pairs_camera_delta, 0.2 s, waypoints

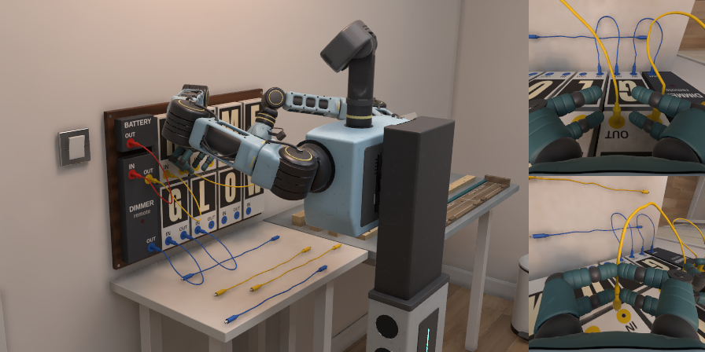R -48 -31 1873, -35 93 -13, -55 -31 -78, 0, tips 19 -5 107, 19 6 107, -19 10 106, -19 -10 106. L -203 -7 1760, -6 95 30, -64 20 -74, 31, tips 19 24 109, 19 -24 109, -19 -24 109, -19 23 110. Base. Camera 741, 1 -96 -27

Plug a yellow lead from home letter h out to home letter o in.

R: position x=+0 y=+0 z=+0 grip=+1 thumb thumb_x=+0 thumb_y=+13 thumb_z=-13 index index_x=+0 index_y=-20 index_z=-21 middle middle_x=+0 middle_y=-19 middle_z=-18 ring ring_x=+0 ring_y=+19 ring_z=-18 | L: position x=+27 y=-16 z=-27 rotation rx=+0.2 ry=-2.2 rz=-0.7 grip=+1 thumb thumb_x=+0 thumb_y=+0 thumb_z=+0 index index_x=+0 index_y=+0 index_z=+0 middle middle_x=+0 middle_y=+0 middle_z=+0 ring ring_x=+0 ring_y=+0 ring_z=+0 | base forward=+0 left=+0 turn_left=+0.0
